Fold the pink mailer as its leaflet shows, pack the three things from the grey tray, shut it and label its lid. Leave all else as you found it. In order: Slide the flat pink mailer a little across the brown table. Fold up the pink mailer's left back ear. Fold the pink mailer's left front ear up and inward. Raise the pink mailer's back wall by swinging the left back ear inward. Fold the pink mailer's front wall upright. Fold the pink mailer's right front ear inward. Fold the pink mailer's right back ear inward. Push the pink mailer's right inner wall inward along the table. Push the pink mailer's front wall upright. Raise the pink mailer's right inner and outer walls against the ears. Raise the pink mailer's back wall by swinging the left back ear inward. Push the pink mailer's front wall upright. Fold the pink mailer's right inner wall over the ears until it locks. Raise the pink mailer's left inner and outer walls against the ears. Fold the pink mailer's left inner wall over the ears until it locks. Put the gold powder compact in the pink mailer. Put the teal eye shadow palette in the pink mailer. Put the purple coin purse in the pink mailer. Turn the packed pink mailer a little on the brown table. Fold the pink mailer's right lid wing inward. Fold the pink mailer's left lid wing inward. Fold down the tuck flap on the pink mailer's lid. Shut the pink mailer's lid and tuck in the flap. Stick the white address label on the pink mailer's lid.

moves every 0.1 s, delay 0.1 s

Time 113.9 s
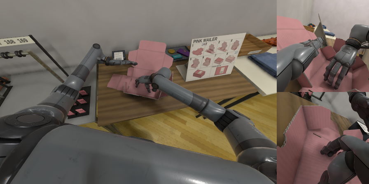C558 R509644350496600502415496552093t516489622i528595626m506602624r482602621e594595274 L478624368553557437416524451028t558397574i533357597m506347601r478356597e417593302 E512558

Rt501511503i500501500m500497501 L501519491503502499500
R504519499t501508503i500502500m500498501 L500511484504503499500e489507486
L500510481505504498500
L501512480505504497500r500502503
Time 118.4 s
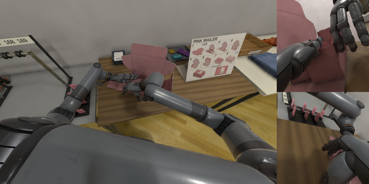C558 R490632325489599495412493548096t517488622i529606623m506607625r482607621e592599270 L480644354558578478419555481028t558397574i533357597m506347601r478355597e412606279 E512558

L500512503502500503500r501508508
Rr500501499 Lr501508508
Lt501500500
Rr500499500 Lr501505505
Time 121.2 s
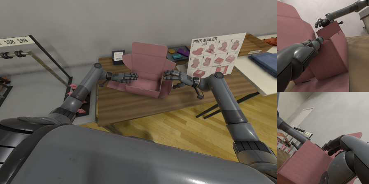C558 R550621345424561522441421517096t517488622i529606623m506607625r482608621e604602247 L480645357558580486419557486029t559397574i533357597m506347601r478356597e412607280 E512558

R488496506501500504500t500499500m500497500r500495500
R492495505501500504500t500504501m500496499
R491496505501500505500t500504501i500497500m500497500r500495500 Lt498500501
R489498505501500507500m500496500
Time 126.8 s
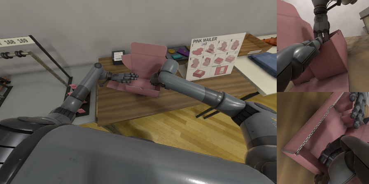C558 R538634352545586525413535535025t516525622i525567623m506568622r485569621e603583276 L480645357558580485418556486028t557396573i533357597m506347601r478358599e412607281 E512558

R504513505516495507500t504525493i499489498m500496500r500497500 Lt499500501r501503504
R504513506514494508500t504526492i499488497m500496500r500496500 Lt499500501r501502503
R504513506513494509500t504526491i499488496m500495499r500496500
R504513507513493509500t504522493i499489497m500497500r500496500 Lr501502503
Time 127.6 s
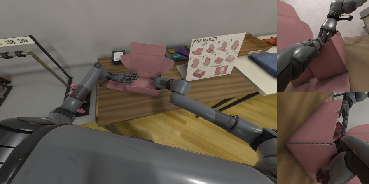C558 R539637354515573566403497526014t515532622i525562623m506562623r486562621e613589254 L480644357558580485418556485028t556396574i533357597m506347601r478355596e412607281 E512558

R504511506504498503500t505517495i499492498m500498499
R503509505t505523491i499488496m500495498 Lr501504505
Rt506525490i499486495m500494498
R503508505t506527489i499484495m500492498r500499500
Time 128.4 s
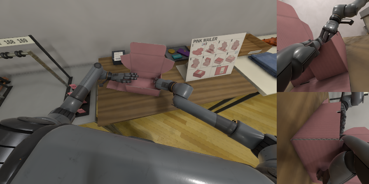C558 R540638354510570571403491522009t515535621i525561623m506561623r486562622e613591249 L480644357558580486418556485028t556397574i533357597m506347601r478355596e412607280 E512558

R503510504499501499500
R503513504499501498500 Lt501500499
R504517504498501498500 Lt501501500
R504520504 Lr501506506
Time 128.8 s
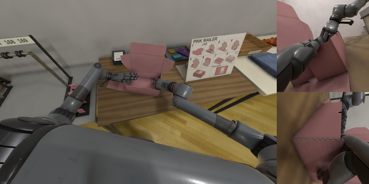C558 R540638355511569572403492522007t515536621i525560623m506561622r486561621e613591249 L480644357558581486418556486029t561398573i533357597m506347601r478354596e412607280 E512558

R504522504497501498500t505525489i499487495m500496499 L500511501r501506506
R504524504 Lt496498500r501505505
Lt497499500r501503503
R504523504498500499500t507523490i499490496m500497499
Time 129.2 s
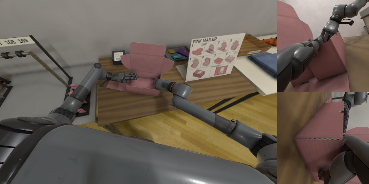C558 R541639355512569571403494523003t512538620i524557622m506559622r486560621e613591250 L480645357558581486418556485029t560398573i533357597m506347601r478357598e412607281 E512558

R504522504 Lt499500501
Lt500500501r501502503
Lt502501501r501502503
Lt499500501r501502503
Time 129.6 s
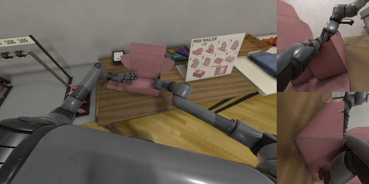C558 R541639355513570570403494523003t512538620i524557622m506559622r486560621e613591251 L480644357557580485418556485028t558397574i533357597m506347601r478356598e412607281 E512558

hold
Rt507519493i499493497m500498499r500496499 Lr501503504
R504523504t507513496i500496498m500501500r500497499
Rt506508498i500499499r500498499 Lt499500500r501504504
R504524504t506506499i500501500m500502501 Lt499500500r501504504
Rt505505499i500502501m500502501r500499500 Lr501504504
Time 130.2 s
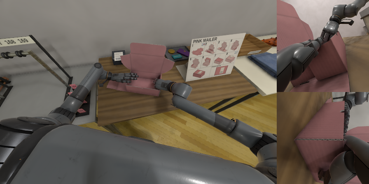C558 R541640355513571569403494523006t513536621i524557622m506560622r486560620e613591251 L480644357558580485418556485028t557397574i533357597m506347601r478356598e412607281 E512558

R505522504t505504499i500502501m500503501 Lr501503503
R505522504i500502501 Lr501503503
Rt504504500 Lt500499500r501502502
Rt503505499i500500501m500499500 Lr501501502
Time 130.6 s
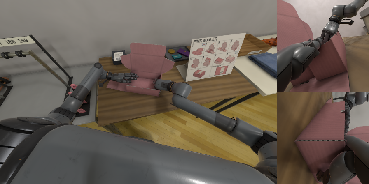C558 R540641355512573568403495523011t515534622i525559623m506563623r486559621e614590252 L480644357557581485418556485028t556396574i533357597m506347601r478358599e413607281 E512558

Lt501500500
Rt502505499 Lt501501501r501501502
Lr501502503
Rt503511497i500496498m500498500r500499500 Lr501503503
Rt504522492i499490496m500495499r500497499 Lr501503504
R506521504t505530487i499486494m500492497r500496499 Lr501503504
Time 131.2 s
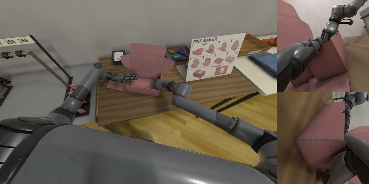C558 R540641355512573567403495523009t515534622i525558623m506561623r486559621e614589253 L480644357557581485418556485028t559397574i533357597m506347601r478355596e413607281 E512558

R505522504 Lr501503503
Rt506530486i499488495m500494498 Lr501503503
Rr500496499 Lt499500500r501503503
Lr501502503
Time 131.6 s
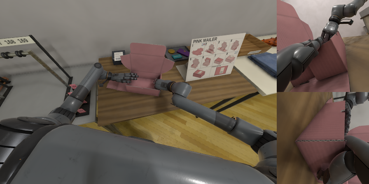C558 R540641355512573567403495523004t515536622i524555622m506557622r486559621e614589253 L480644357557581485418556485028t558397574i533357597m506347601r478356597e413607281 E512558

Ri499488495 Lr501502503
Rr500495498 Lr501503503
Lt500500501r501503504
Lr501503504
Lt501500500r501503503
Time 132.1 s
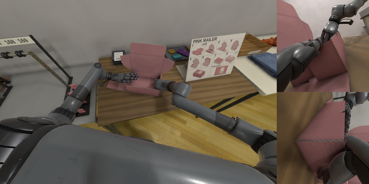C558 R540641355512573567403495523004t515536622i524555623m506557623r486558621e614589253 L480644357557581485418556485028t557397574i533357597m506347601r478355596e413607281 E512558

hold
R506523505t505525489i499491496m500496498r500497499 Lt502501500r501504504
Rt505520493i500494498m500498499 Lr501502503
R506524504t504516495i500496499m500499500r500498499 Lr501502502
Rt504513496i500498499m500500501 Lt500500501r501502503
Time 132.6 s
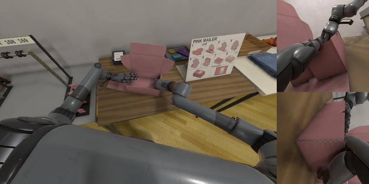C558 R540641355512573567403495523004t515535622i524555623m506557623r486559621e614589253 L480644357557581485418556485028t558397574i533357597m506347601r478356597e413607281 E512558

R506525505t503511496i500498499 Lr501503503
R506526505t503510497i500499499m500501500r500499500
Rt503509498i500499500 Lr501503503
R506527505t503509498 Lr501502502
Rt503508498i500500501 Lr501501502
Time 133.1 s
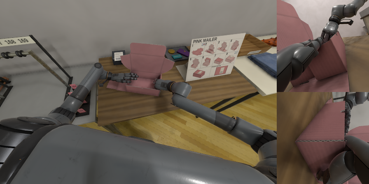C558 R540641355512574567403495523006t515534622i524556623m506558623r486559621e614589253 L480644357557581485418555485028t558397574i533357597m506347601r478357598e413607281 E512558

R506527505 Lt501500500r501501502
Lr501501502
Rt503508498 Lr501502503
Lr501503503
R506527505 Lt501501500r501503503
Ri500500499 Lr501504505
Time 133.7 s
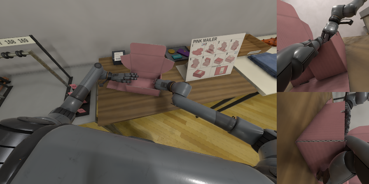C558 R540641355512574566403495523007t514534623i524557624m506559623r486559621e614589254 L480644357557581485418556485028t558397574i533357597m506347601r478354595e413607281 E512558

Rt503508498 Lt501501500r501503503
Lt500500501r501503503
Lr501503504
Lr501502503
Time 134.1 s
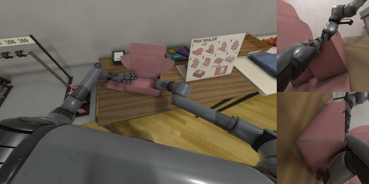C558 R540641355512574566403495523007t514534623i524557623m506559623r486559621e614589254 L480644357557581485418556485028t557397574i533357597m506347601r478357598e413607281 E512558

Rm500501500 Lt501501500r501502503
Lt502501500r501503503
R507527504 Lt501501500r501503503
Lr501503503
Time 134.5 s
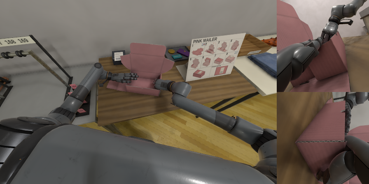C558 R540641355512574566403495523008t514534623i524557623m506559623r486559621e614589254 L480644357557581485418556485028t558397574i533357597m506347601r478355597e413607281 E512558

Lt500500501r501502503
R507528504 Lr501502503
Lr501502503
Lt501500500r501503503
Lr501503503
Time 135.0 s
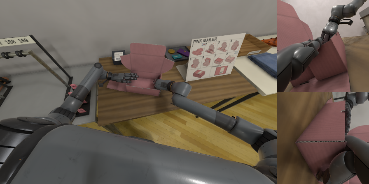C558 R540641355512574566403495523008t514534623i524557623m506560623r486559621e614589254 L480644357557581485418556485028t558397574i533357597m506347601r478355596e413607281 E512558

Lt501501500r501503503
R501504505499500500500 L501503504499500500500t499500500r501502502
Lr501502503
Ri500499500m500499500 Lr501502502
Lr501502502
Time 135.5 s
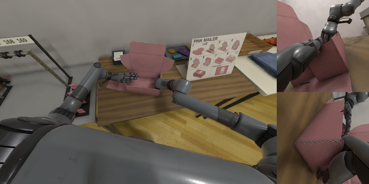C558 R540641354512578562403496524007t515535623i524557623m506560623r486559621e615585254 L480644356558580485419556485029t559397574i533357597m506347601r478357598e412607279 E512558

R501503500 Lr501502502
Lr501501502
Lt499500500r501501502
R501505500 L500505500r501501501
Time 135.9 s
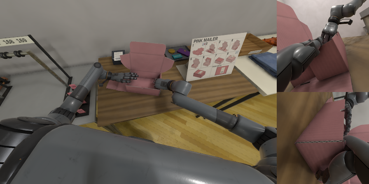C558 R540641354512576564403496524007t516534623i524557623m506559623r486559621e614587253 L480644357558580485419556485029t559397574i533357597m506347601r478357598e412607279 E512558

R501508501504500500500 L500507500t501500500r501501501
R501508502506500500500 L500508500r501501501
R502505504512499499500 Lr501501501
R502501506517499497500 Lt498500501r501501502
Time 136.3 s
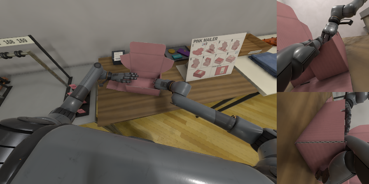C558 R540641355512574566403495524007t517534623i524557623m506559623r486559621e613589253 L480644357558580486419556486029t559397574i533357597m506347601r478356597e412607280 E512558

R502498506519500497500 Lr501501502
R502497505516499498500 Lt497499501r501501502
R502499504505496499500 Lr501502503
R502499504496494500500 Lr501502502
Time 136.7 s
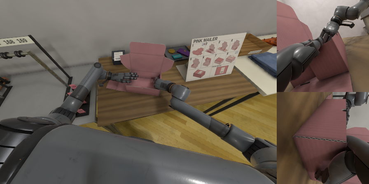C558 R540638357514561578403494523008t518533623i524557623m506559623r486559621e610597246 L480644357558580486419557486028t558397574i533357597m506347601r478354596e412607280 E512558

R502498504492494501500 Lr501501502
R501499504492495502500t500508498i500499500 Lr501503504
R501504505495497501500i500498500 Lr501504505
R501509506 Lr501504505
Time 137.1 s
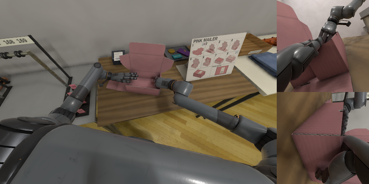C558 R540637357508568572401495516007t518535623i524557623m506559623r486559621e615585254 L480644357558580486419557486028t559397574i533357597m506347601r478353595e412607279 E512558

R501511507i500497499m500499500r500498499 Lr501504504
R501514507 Lr501502502
R502516508t502507498 Lr501502502
R502518508t501508498i500499500r500499500 Lr501502502
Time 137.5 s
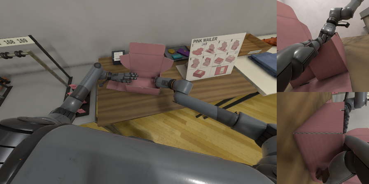C558 R540639359507569572401494515006t516535623i524556623m506558623r486558621e615584257 L480644357558580486419556486028t558397574i533357597m506347601r478356598e412607280 E512558

Lt499500500r501502502
Lr501502502
Lr501502501
Lt501500500r501502501
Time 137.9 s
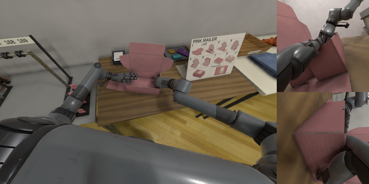C558 R540640360507571571401494515007t515533623i524556623m506558623r486558621e615584258 L480644358558580485419556485028t556396574i533357597m506347601r478357598e413607281 E512558

R503512506t502509498m500501500 L501501502t501500500r501500500
R503503506t502505499i500503500m500502501r500502500 L502488502r501499500
R502496505500500500500t502498500i501507501m500505501r500505500 L497475504501500500500t501500500r500498499
R501493502496500500500t501494500i501509501m500507501r500505500 L484468507504501497500t501501500r500498499
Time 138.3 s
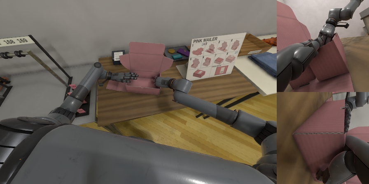C558 R540640360507571570401495515007t515534623i524557624m506559623r486559621e615583258 L480642357557580485418556485028t557396574i533357597m506347601r478358599e412606279 E512558

R498492498492500500500i501506501m500505501r500505500 L471470508506503495500r500498498
R496496496490501500500t500492500i501507500m500506500r499507500 L461475510507503494500t497499500r500499499
R495500497489501500500t500496500i500503500m500503500r500504500 L458479512507503494500t494497500
R495502497488500500500t500494501i501506500m500506500r499506500 L458481514507503494500t498499500
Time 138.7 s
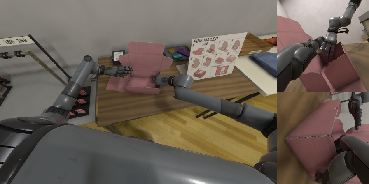C558 R539638359508578562401496516020t517528623i525565625m506565625r486565621e616576263 L469630360562578489421561492029t560398574i533357597m506347601r478356597e408603280 E512558

R496502497488500499500t500497500i500503500m500503500r500503500 L460485513506503494500
R496501497488500500500t500494500i501506500m500506500r499506500 L461492511506503494500
R496501498488501500500t500497500i500503500m500503500r500503500 L469503508505502496500
R496502498488501500500t500494500i501506500m500506500r499506500 L484517504503501498500
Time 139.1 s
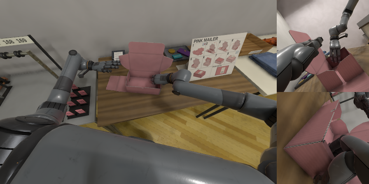C558 R537639357508587548401499517031t517523623i526571625m506571625r485571621e615567270 L452623365568573495427568502028t558397574i533357597m506347601r478356597e406599285 E512558

R495502498488500500500t500497500i500503500m500503500r500503500 L496523502
R495501498488500500500t500494500i501506500m500506500r499506500 L501515500
R496501498488501500500t501497500i500502500m500503500r500503500
R495502497488501500500t501494500i501506500m500506500r499506500
